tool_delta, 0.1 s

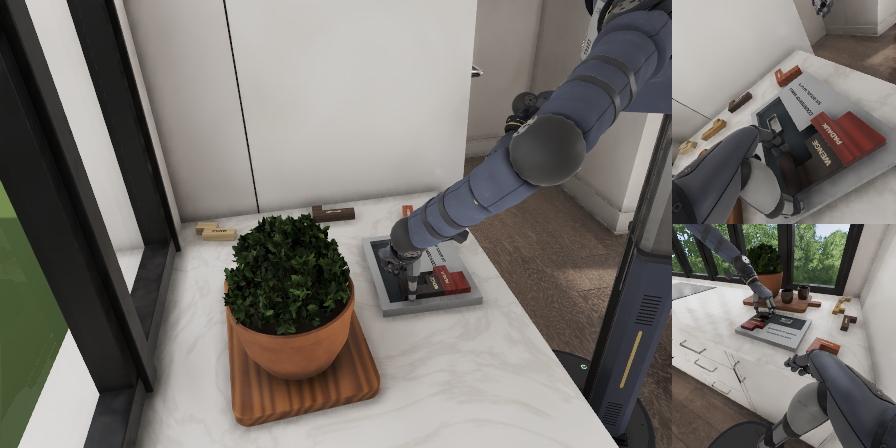R 422 646 1195, 17 81 -57, -96 1 -27, 96, tips 15 -12 123, 21 106 124, 4 106 125, -13 107 122, -28 104 102. L 114 717 879, 4 100 0, 12 -1 -99, 65, tips 15 -6 124, 24 -86 126, 7 -86 126, -10 -40 65, -21 -39 59. Base. Camera 1649, -3 53 85, 100 6 0

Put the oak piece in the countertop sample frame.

R500500500 L501501475500500500493t500496500i500505500m500505500r500500501l500500501 B500500500
